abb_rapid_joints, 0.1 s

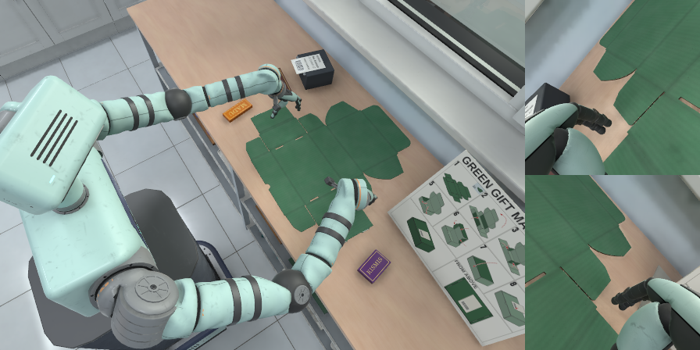R joints 58 32 -39 61 61 -80 57, 650 -214 44, -16 1 -99, 99 -7 -16, 81, tips 12 -11 103, 17 87 105, 3 90 105. L joints 62 21 -21 43 51 -76 33, 680 207 43, -16 1 -99, -98 7 16, 81, tips 13 17 100, 18 -91 103, 3 -91 104. Torso joints 248. Base. Camera 219 -423 1021, 23 42 -88, 84 -54 -4
T_ROB_R: MoveAbsJ [58.3,31.8,-38.6,60.8,60.9,-79.8,57.1], vmax, fine, tool0;
T_ROB_R: g_MoveTo 80.6;
T_ROB_R: Set_thumb [12.3,-10.7,103.1];
T_ROB_R: Set_index [17.5,86.6,105.0];
T_ROB_R: Set_middle [3.4,89.9,105.0];
T_ROB_L: MoveAbsJ [62.0,20.7,-20.6,43.1,51.5,-76.0,33.0], vmax, fine, tool0;
T_ROB_L: g_MoveTo 80.6;
T_ROB_L: Set_thumb [12.7,17.5,99.6];
T_ROB_L: Set_index [17.7,-91.1,103.1];
T_ROB_L: Set_middle [3.4,-91.4,104.2];
Set_torso [248.1];
Set_base [0.0,0.0,0.0];

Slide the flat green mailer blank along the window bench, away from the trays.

T_ROB_R: MoveAbsJ [57.3,30.5,-39.4,58.3,58.5,-75.9,55.6], vmax, fine, tool0;
T_ROB_R: Set_thumb [12.4,-10.9,103.0];
T_ROB_R: Set_index [17.6,89.0,103.9];
T_ROB_R: Set_middle [3.4,89.6,104.6];
T_ROB_L: MoveAbsJ [62.0,19.6,-21.5,38.8,49.9,-70.7,30.4], vmax, fine, tool0;
T_ROB_L: Set_thumb [12.7,11.5,102.6];
T_ROB_L: Set_index [17.7,-89.1,104.1];
T_ROB_L: Set_middle [3.4,-89.9,105.2];
Set_base [0.0,0.1,0.0];
